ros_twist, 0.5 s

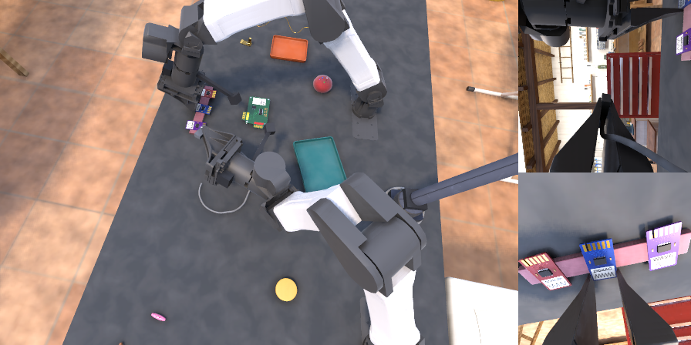R 528 -238 17, 29 -2 -96, 12 99 1, 26. L 465 -101 110, 91 -41 5, 15 20 -97, 8. Camera 352 258 697, -2 -42 -91, -99 -9 6

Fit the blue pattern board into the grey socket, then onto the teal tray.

right_twist: {linear: {x: 0.008, y: 0.002, z: 0.024}, angular: {x: 0.01, y: -0.04, z: 0.00}}
right_gripper: {position: 0.016}
left_twist: {linear: {x: 0.000, y: 0.001, z: 0.000}, angular: {x: 0.00, y: 0.00, z: 0.00}}
left_gripper: {position: 0.000}
